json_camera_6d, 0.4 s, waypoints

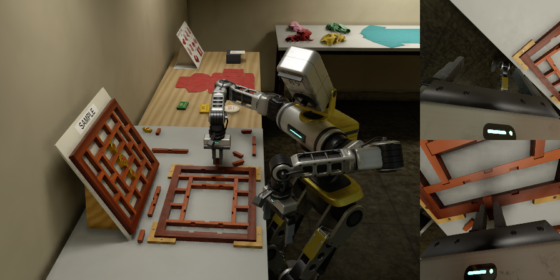R 33 92 1861, 2 88 48, -99 -3 10, 15. L 201 260 1292, 2 88 48, -42 -43 80, 110. Base. Camera 1028, -2 -88 -48
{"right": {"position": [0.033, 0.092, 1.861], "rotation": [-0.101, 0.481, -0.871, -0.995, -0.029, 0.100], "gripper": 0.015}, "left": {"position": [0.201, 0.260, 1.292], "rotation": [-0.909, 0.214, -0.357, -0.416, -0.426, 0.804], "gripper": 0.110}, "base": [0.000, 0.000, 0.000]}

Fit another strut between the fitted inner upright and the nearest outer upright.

{"right": {"position": [0.016, 0.127, 1.797], "rotation": [-0.092, 0.472, -0.877, -0.996, -0.026, 0.091], "gripper": 0.000}, "left": {"position": [0.201, 0.260, 1.292], "rotation": [-0.909, 0.215, -0.357, -0.416, -0.427, 0.803], "gripper": 0.110}, "base": [0.000, 0.000, 0.000]}
